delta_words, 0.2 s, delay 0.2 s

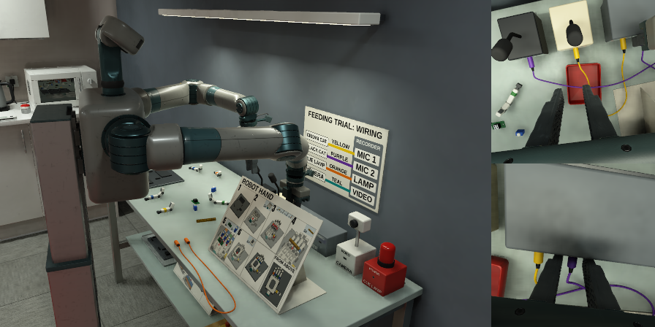R 186 782 1468, -3 100 -2, 53 0 -85, 30. L 32 605 1601, 8 100 4, 49 0 -87, 30. Base. Camera 1638, 0 34 94, 100 -1 0

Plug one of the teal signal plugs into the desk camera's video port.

R left 7 up 41 near 4 tipright 1 L right 85 up 25 away 72 tipaway 1 cw 9 tipright 3
